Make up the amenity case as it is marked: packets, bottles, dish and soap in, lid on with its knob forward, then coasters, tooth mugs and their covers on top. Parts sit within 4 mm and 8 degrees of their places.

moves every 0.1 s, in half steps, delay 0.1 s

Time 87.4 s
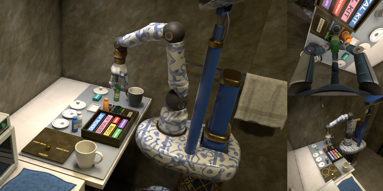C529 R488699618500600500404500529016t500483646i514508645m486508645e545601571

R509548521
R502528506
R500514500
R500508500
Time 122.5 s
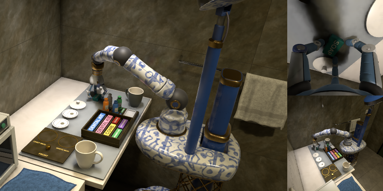C529 R454739658499600499404499528062t500461646i534519646m466519646e492644594

Rt500503500i498499500m502499500
Rt500509500i493496500m508496500
Rt500512500i490494500m510494500
Rt500502500i499499500m501499500
Rt500502499i497497499m502498499
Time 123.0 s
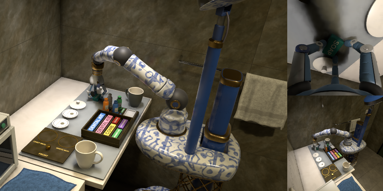C529 R454738658499600499404499528052t500467647i529518647m471517647e492644594

Rt500506497i494494497m505496497
hold
Rt500510498i492493498m507494498
Rt500510498i495494499
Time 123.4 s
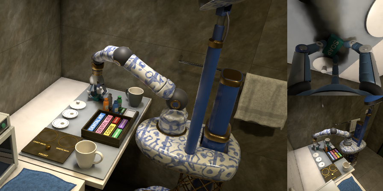C529 R454739658499600499404499528048t500466646i526516646m474517645e492644594

Rm504494499
Rt500509498i494495498m506495498
R500496500
R500474500
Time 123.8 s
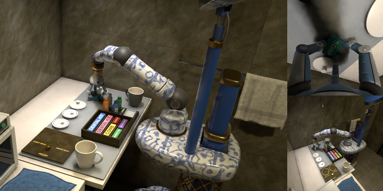C529 R454738658499600499404499528046t500467647i525516646m475516645e492644594

R500446500
R500418498i497494498m503494498
R502400496
R517396485
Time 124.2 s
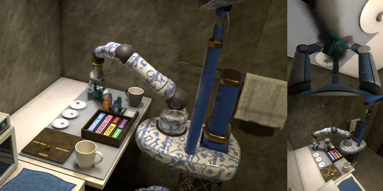C529 R454728658499600500404499528044t500467647i523516645m477516645e495639593

R536404470e535442462
R555422453
R568440440498500498500
R579458431
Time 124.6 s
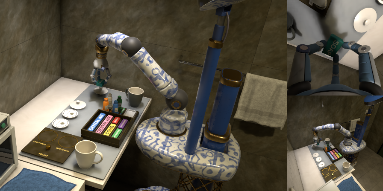C529 R461708652498600500404499528044t500467647i523516645m477516645e503626585

R583470427
R583476425
R585480425498502498500e595444458
R587484425
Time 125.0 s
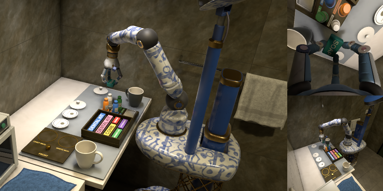C529 R478700637498600500404499528044t500467647i523516645m477516645e521611573

R585490425
R585506425496500496500
R581530429e663484585
R562560446
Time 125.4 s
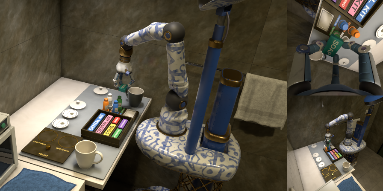C529 R496699621499600499404499529044t500467647i523516645m477516645e551600573

R540584465
R518596477
R507592492500500500500
R502566504
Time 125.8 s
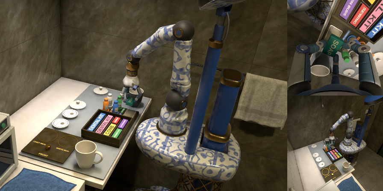C529 R505716612500600497404501529044t500467647i523516645m477516645e553600574

R504540506
R502518502
R500508498
R500504498
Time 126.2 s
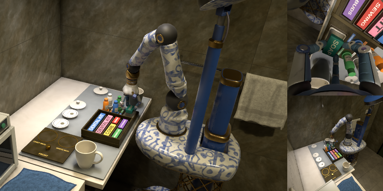C529 R506726613500600498404500529044t500467647i523516645m477516645e537603569

hold
hold
hold
R498510502498498500500
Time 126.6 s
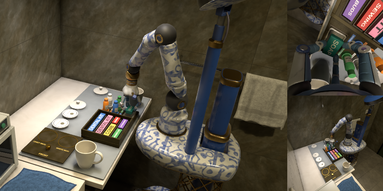C529 R506727612499600498404500529044t500467647i523516645m477516645e537604569

R498520502496498498500
R498524502498498498500
R500520500
R502512500
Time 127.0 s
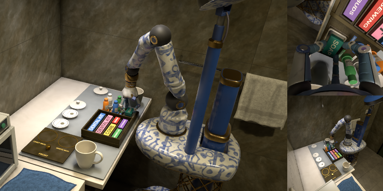C529 R505731613501600496404502528044t500467647i523516645m477516645e531606570

hold
hold
hold
Rt500507497i497496498m502496499
Rt500502499i503499500m497499501
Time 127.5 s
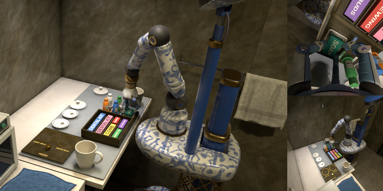C529 R505732613500600496404501528044t500467647i523516645m477516645e530606570

Rt500496499i509502501m491502501
Rt500494500i511503502m489503502
Rt500495500i510503501m489504501
Rm493503501
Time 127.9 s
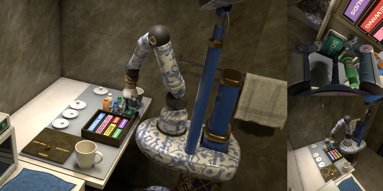C529 R505732613500600496404501528055t500463646i530518646m471517646e530606570

Rt500499500i502501500m494503501
hold
R500492500i499500500
R500476500
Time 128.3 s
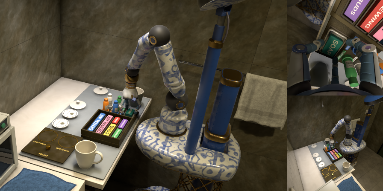C529 R505732613500600497404501528064t500460646i535520647m465520646e530606570

R498450498t500505500i495498500m505497500
R494422494500502500500t500511500i491495500m511494500e588472502
R483412481500508500500t500512500i490494500m511494499e615472525
R464420464500518502500t500501500i499499500m502499499
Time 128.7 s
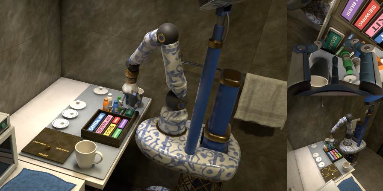C529 R505721612500600497404501528056t500465647i531518647m468518647e542602570

R449440451500526502500t500504499i494496498m507496498
R439460444502532502500t500502500i498499500m502499500
R436480438502534502500t500504500i497498500m503498500
R436494436502532504500t500501500
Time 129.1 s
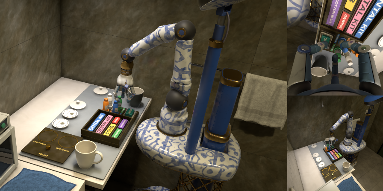C529 R495708603498600498411499545041t500472646i524514646m475514646e558600578

R436500438502532504500t500504498i494497498m506497498
R436504436502534504500t500500501i499500500m500501500
R434506436502534504500t500503499i497498499m503498499
R434506438502532504500t500499501i502501501m499500501e448520429
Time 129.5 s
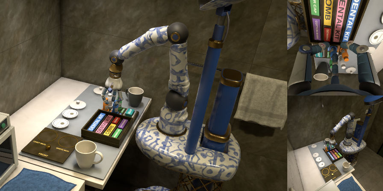C529 R481707589496600501425497565034t500475646i521512645m478513645e548601566

R436506438502532502500
R436506436504534504500
R434506438504532504500
R434506438502532502500
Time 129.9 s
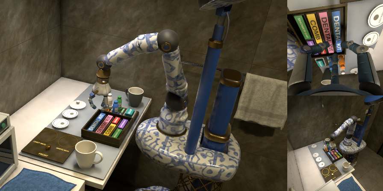C529 R467709576495600504443494582036t500474646i522513646m477513646e537606551

R434506438502532502500
R436506438504532502500
R436506438504532502500
R434506438504534502500
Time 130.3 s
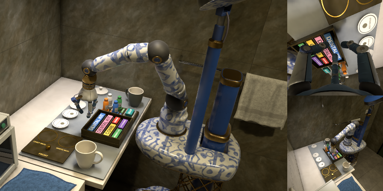C529 R453710562496600508464491593036t500474646i523513646m477513646e527615538

R436506438504534502500
R436506438504532502500
R434506438502532502500e452566465
R434506438502532502500
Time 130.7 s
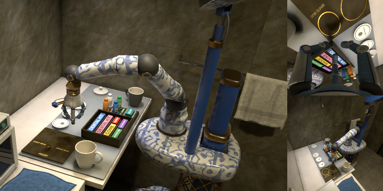C529 R439711549498599513489487599036t500474646i523513646m477513646e517627528

R434506438502532500500
R434506438502532500500
R436512442504532500500
R439522446502530500500
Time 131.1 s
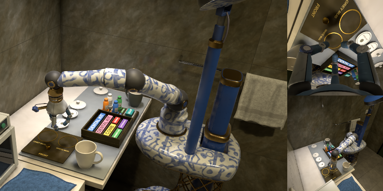C529 R424712535502599515513485598036t500474646i523513646m477513646e504643525

R456528461500522500500
R479526483
R494516494
R498510498500500502500
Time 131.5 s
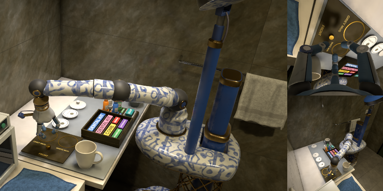C529 R415718527505599516528483594036t500474646i523513646m477513646e492659531

R498508502
hold
hold
hold
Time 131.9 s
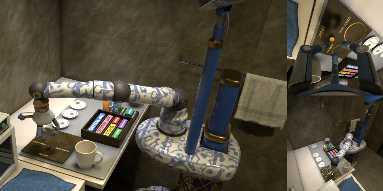C529 R415719527504599516528483594036t500474646i523513646m477513646e493659531

R500502500
R500510500e498514500
R500526500e498530500
R500538500e500540500
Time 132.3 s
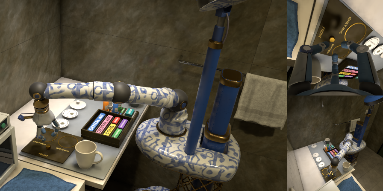C529 R415721527504599516528483594036t500474646i523513646m477513646e493660531

R500542500e500542500
R500538500e500540500
R500526502e500528500
hold
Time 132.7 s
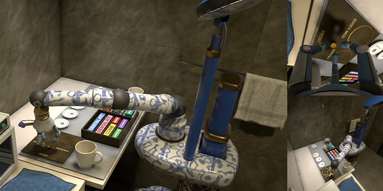C529 R415730527504599516528483594036t500474646i523513646m477513646e493669530

hold
hold
hold
hold
R506512498
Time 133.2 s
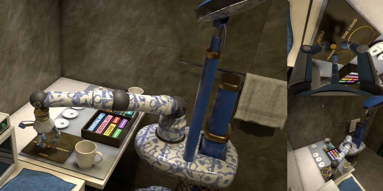C529 R415730527504599516528483594036t500474646i523513646m477513646e493670530

R508526497t500502500i499499500m502499500
R506530496t500505498i494497498m506497498
R502526500t500501500i499499500m501500500
R500516500t500505499i493496498m507497498
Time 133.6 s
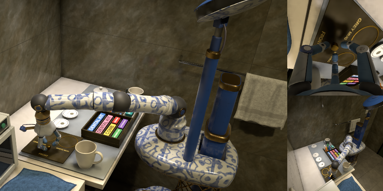C529 R416735526504599516528483594032t500476646i521512646m479512646e494670528

Rt500511496i486492494m514492494
Rt500498501i502501501m498501501
Rt500496502i504503503m495503503
Rt500507498i490495496m509495496
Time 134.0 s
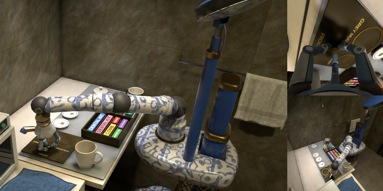C529 R416737526504599516528483594020t500481645i515508644m485509644e494671528

Rt500522489i474485483m526485483
Rt500530481i465480470m535480471
Rt500523486i472484478m528484479
hold
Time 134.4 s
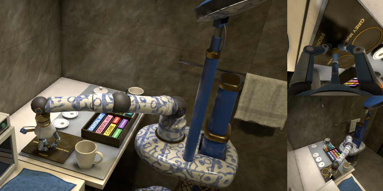C529 R416737526504599516528483594015t500484644i513508644m487508644e494671528

Ri471483477m528483478
Rt500523486m529483477
Ri470482476
Rt500524485i470482475m530483476
Ri469482474m530482475
R502496500t500525484m531482474
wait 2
R500496500
hold
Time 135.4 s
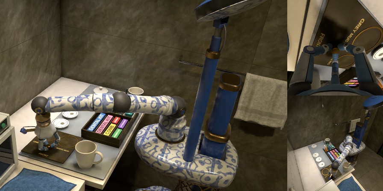C529 R416737526504599516528483594015t500484644i513508644m487508644e494671528

hold
R502482502
R500464502
R500448500
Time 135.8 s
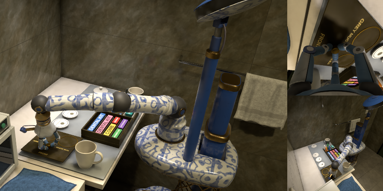C529 R416734526504599516528484595015t500484643i513508644m487508644e494670528

R500438500
R500428500t500524486i469481473
R502424504
R503426514500496500500
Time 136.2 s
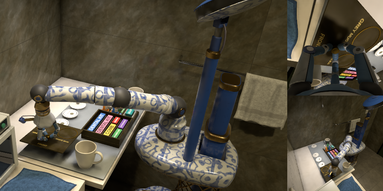C529 R416721526504599516528484595015t500484644i513508644m487508644e493667531

R508428527500490500500
R513440541502484500500
R516452555502478498500
R518464563502476498500e532454496
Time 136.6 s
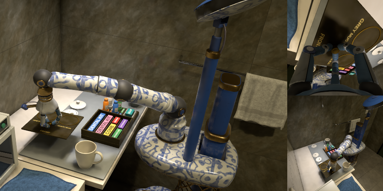C529 R418707533502599516520484597015t500484644i513508644m487508644e495659534

R520472567502476500500e534454494
R524478564502474500500
R524484562502474500500
R524488560502474500500
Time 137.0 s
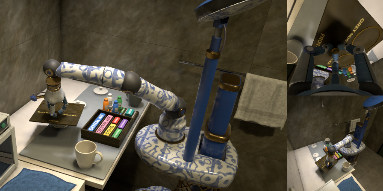C529 R422702547499599516501484599015t500484644i513508644m487508644e503648534

R524492558502474500500
R528494556502474500500
R529494552502476500500
R531494548502476500500
